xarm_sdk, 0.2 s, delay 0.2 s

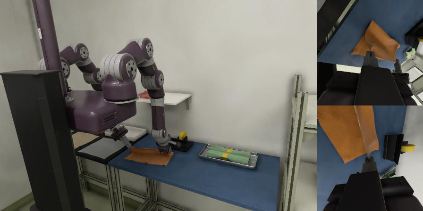R 460 -146 887, 59 11 -80, 79 14 60, 2. L 410 112 894, 18 -51 -84, 54 -66 52, 2. Base. Camera -502 -695 1480, 82 51 -27, 51 -86 -6
right.set_servo_cartesian([460.0, -146.5, 886.8, 143.0, -0.3, 100.2])
right.set_gripper_position(17)
left.set_servo_cartesian([410.2, 111.8, 894.5, 148.1, 9.1, 33.9])
left.set_gripper_position(17)
base.move(0.0, 0.0, 0.0)

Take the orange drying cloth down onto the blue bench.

right.set_servo_cartesian([439.8, -150.4, 865.7, 147.6, -0.1, 100.2])
right.set_gripper_position(8)
left.set_servo_cartesian([391.9, 108.4, 869.8, 149.6, 7.7, 27.1])
left.set_gripper_position(0)
